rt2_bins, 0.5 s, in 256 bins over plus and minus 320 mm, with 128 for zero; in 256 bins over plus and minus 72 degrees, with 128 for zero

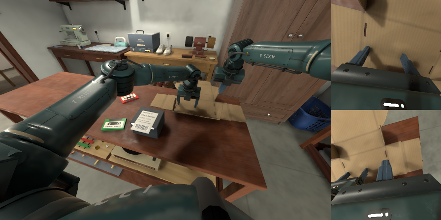R 663 -103 119, 31 -1 -95, 0 -100 1, 0. L 633 54 17, 23 0 -97, 1 -100 0, 87. Base. Head 17 41. Camera 108 25 414, 72 22 -66, 29 -96 0

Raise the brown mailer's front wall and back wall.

0 140 128 128 128 108 128 255 106 124 128 128 128 128 51 128 128 128 128 128
